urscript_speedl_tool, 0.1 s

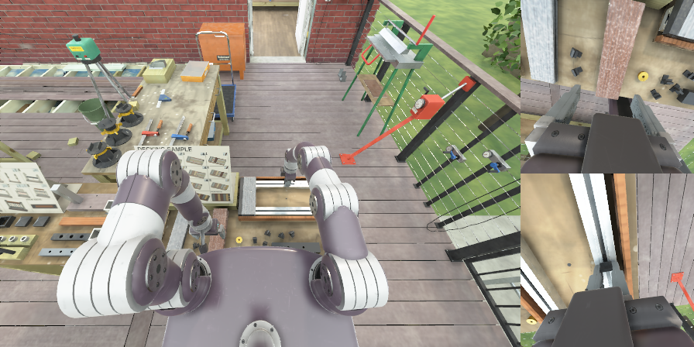R 150 869 552, 1 100 0, 0 0 100, 19. L -205 779 236, -1 100 0, 100 1 2, 94. Base. Head 0 55. Camera 922, 0 82 57, 100 0 0

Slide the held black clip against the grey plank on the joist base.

speedl(in_tool([0.194, 0.000, 0.003, 0.00, 0.00, 0.00]), a=5) # right
rq_move(255) # right
speedl(in_tool([0.000, 0.000, 0.000, 0.00, 0.00, 0.00]), a=5) # left
rq_move(0) # left
set_base([0.000, 0.000, 0.00])
set_head([0.00, 0.00])
